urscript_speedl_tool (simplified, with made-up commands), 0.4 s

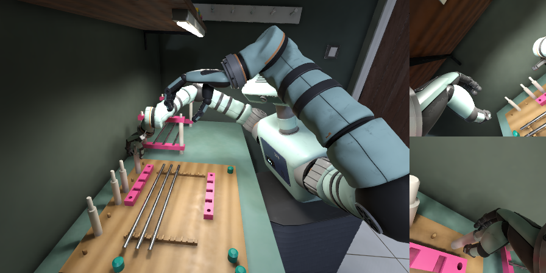R -268 416 683, 0 100 0, -92 0 40, 40, tips 13 13 105, 18 66 106, 3 66 106. L -41 127 395, -42 91 0, 91 42 2, 43, tips 9 -11 104, 18 -67 106, 4 -67 105. Base. Camera 512, 2 42 91, 100 -4 0

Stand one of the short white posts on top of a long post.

right: speedl(in_tool([-0.001, 0.000, 0.002, 0.00, 0.00, 0.00]), a=5)
right: rq_move(157)
right: set_thumb([0.001, 0.017, 0.001])
right: set_index([0.003, -0.008, 0.001])
right: set_middle([0.000, -0.008, 0.003])
left: speedl(in_tool([0.000, 0.000, 0.000, 0.00, 0.00, 0.00]), a=5)
left: rq_move(118)
left: set_thumb([0.000, 0.000, 0.000])
left: set_index([0.000, 0.000, 0.000])
left: set_middle([0.000, 0.000, 0.000])
set_base([0.000, 0.000, 0.000])
